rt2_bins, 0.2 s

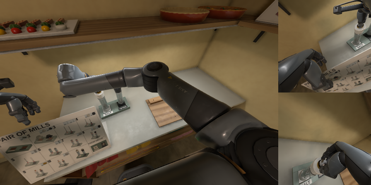R 606 118 260, 0 0 -100, 79 -62 0, 17, tips 16 30 123, 25 64 125, 6 62 124, -13 42 57. L 434 355 337, -34 -9 -94, -90 -26 35, 59, tips 17 -9 124, 27 -85 125, 6 -85 125, -16 -85 121. Base. Head -16 47. Camera 127 -23 683, 66 -19 -73, -28 -96 0

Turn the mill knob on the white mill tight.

0 128 128 128 128 128 128 248 128 128 128 128 128 128 128 128 128 128 128 128 128 128 128 128 128 128 96 128 128 128 128 128 128 128 128 128 128 128 128 128 128 128 128 128
